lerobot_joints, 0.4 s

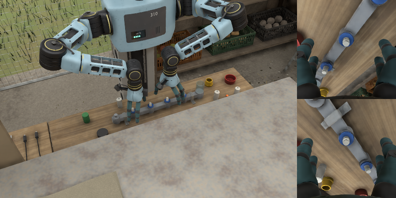R joints 103 47 -117 128 -94 71 113, 356 -146 861, 0 0 -100, -83 56 0, 112, tips 19 -66 132, 19 66 131, -19 66 131, -19 -66 131. L joints 103 20 -114 119 -89 68 -50, 334 23 862, 0 0 -100, -83 -56 0, 112, tips 19 64 131, 19 -64 131, -19 -64 131, -19 64 131. Torso joints 662. Base. Camera 1195 -385 1783, -67 24 -70, 36 93 -3
{"right_j1.pos": 103.2, "right_j2.pos": 47.3, "right_j3.pos": -117.4, "right_j4.pos": 128.0, "right_j5.pos": -93.8, "right_j6.pos": 70.8, "right_j7.pos": 113.3, "right_grip.pos": 100, "right_thumb_x.pos": 18.5, "right_thumb_y.pos": -66.2, "right_thumb_z.pos": 131.6, "right_index_x.pos": 18.6, "right_index_y.pos": 66.2, "right_index_z.pos": 131.1, "right_middle_x.pos": -18.6, "right_middle_y.pos": 66.3, "right_middle_z.pos": 131.3, "right_ring_x.pos": -18.6, "right_ring_y.pos": -66.4, "right_ring_z.pos": 130.7, "left_j1.pos": 102.9, "left_j2.pos": 20.2, "left_j3.pos": -113.7, "left_j4.pos": 119.1, "left_j5.pos": -88.6, "left_j6.pos": 67.5, "left_j7.pos": -49.8, "left_grip.pos": 100, "left_thumb_x.pos": 18.6, "left_thumb_y.pos": 63.7, "left_thumb_z.pos": 131.2, "left_index_x.pos": 18.6, "left_index_y.pos": -64.3, "left_index_z.pos": 131.3, "left_middle_x.pos": -18.6, "left_middle_y.pos": -64.1, "left_middle_z.pos": 131.1, "left_ring_x.pos": -18.6, "left_ring_y.pos": 64.1, "left_ring_z.pos": 131.1, "t1.pos": 662.1, "forward.pos": 0.0, "left.pos": 0.0, "turn_left.pos": 0.0}

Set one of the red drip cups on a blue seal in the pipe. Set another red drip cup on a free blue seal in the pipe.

{"right_j1.pos": 104.4, "right_j2.pos": 47.9, "right_j3.pos": -116.4, "right_j4.pos": 128.0, "right_j5.pos": -92.1, "right_j6.pos": 71.9, "right_j7.pos": 112.3, "right_grip.pos": 86, "right_thumb_x.pos": 18.5, "right_thumb_y.pos": -54.2, "right_thumb_z.pos": 130.6, "right_index_x.pos": 18.6, "right_index_y.pos": 54.2, "right_index_z.pos": 131.1, "right_middle_x.pos": -18.6, "right_middle_y.pos": 54.3, "right_middle_z.pos": 131.3, "right_ring_x.pos": -18.6, "right_ring_y.pos": -53.4, "right_ring_z.pos": 130.7, "left_j1.pos": 104.5, "left_j2.pos": 22.6, "left_j3.pos": -112.6, "left_j4.pos": 119.7, "left_j5.pos": -86.5, "left_j6.pos": 68.9, "left_j7.pos": -52.6, "left_grip.pos": 86, "left_thumb_x.pos": 18.6, "left_thumb_y.pos": 54.3, "left_thumb_z.pos": 131.0, "left_index_x.pos": 18.6, "left_index_y.pos": -54.2, "left_index_z.pos": 131.3, "left_middle_x.pos": -18.6, "left_middle_y.pos": -54.1, "left_middle_z.pos": 131.0, "left_ring_x.pos": -18.6, "left_ring_y.pos": 53.2, "left_ring_z.pos": 130.8, "t1.pos": 662.1, "forward.pos": 0.1, "left.pos": 0.0, "turn_left.pos": 0.0}
